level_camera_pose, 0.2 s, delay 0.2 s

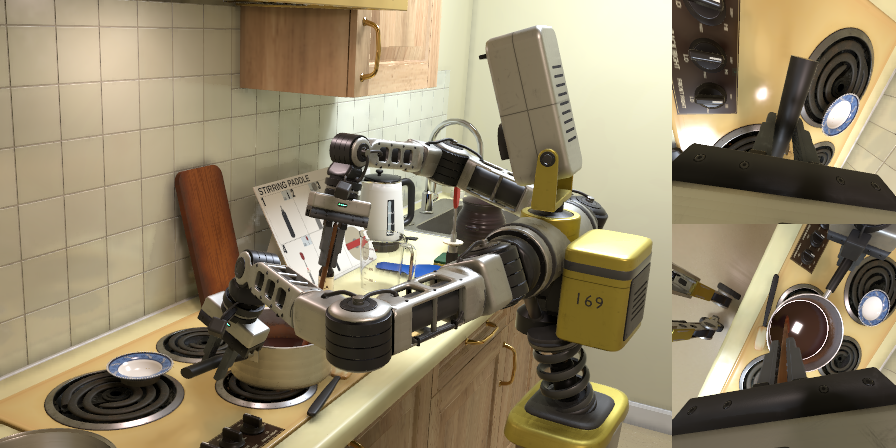R 2 433 1408, -16 96 -21, -96 -20 -19, 9. L -186 581 1246, -37 91 19, -77 -41 48, 23. Base. Camera 673, 1 25 97, 100 -4 0
R500608602484596479404480481009 L453645562463591519423459548023 B500500500

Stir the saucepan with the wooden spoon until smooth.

R504611601466592482408464488000 L453645562463591519423458548017
